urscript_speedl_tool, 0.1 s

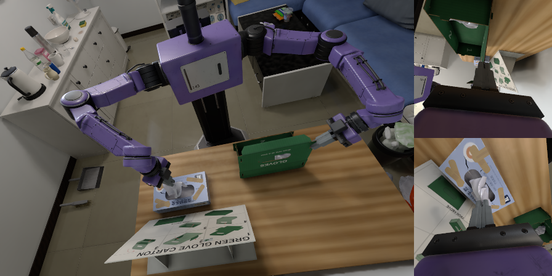R -277 652 247, 12 99 -4, 31 1 95, 3. L 263 629 338, -76 64 -11, 12 -3 -99, 1. Base. Camera 818, -16 82 54, 98 20 0

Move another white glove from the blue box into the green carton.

speedl(in_tool([-0.115, 0.181, -0.052, 0.05, -0.23, 0.56]), a=5) # right
rq_move(239) # right
speedl(in_tool([0.000, 0.000, 0.000, 0.00, 0.00, 0.00]), a=5) # left
rq_move(254) # left
set_base([0.000, 0.000, 0.00])
